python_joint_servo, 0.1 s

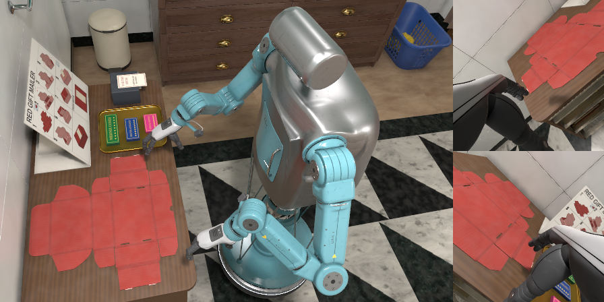R joints 27 13 -32 124 2 -103 34, 457 -122 110, 0 0 -100, 100 0 0, 96, tips 15 -12 123, 21 106 124, 4 106 125. L joints 5 38 -2 143 28 -97 31, 376 279 122, -4 0 -100, -100 0 4, 96, tips 15 12 123, 21 -106 124, 4 -106 125. Torso joints 312. Base. Camera 534 763 1234, -20 -59 -78, -97 22 8
right.servo_j([0.478, 0.225, -0.555, 2.158, 0.035, -1.796, 0.600])
right.gripper.move(0.096)
right.move_thumb(0.015, -0.012, 0.123)
right.move_index(0.021, 0.106, 0.124)
right.move_middle(0.004, 0.106, 0.125)
left.servo_j([0.079, 0.666, -0.036, 2.494, 0.495, -1.695, 0.543])
left.gripper.move(0.096)
left.move_thumb(0.015, 0.012, 0.123)
left.move_index(0.021, -0.106, 0.124)
left.move_middle(0.004, -0.106, 0.125)
torso.move(0.312)
base.move(0.000, 0.000, 0.000)

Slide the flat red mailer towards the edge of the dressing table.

right.servo_j([0.480, 0.201, -0.538, 2.193, 0.010, -1.829, 0.572])
left.servo_j([0.090, 0.668, -0.028, 2.504, 0.509, -1.711, 0.547])
torso.move(0.287)
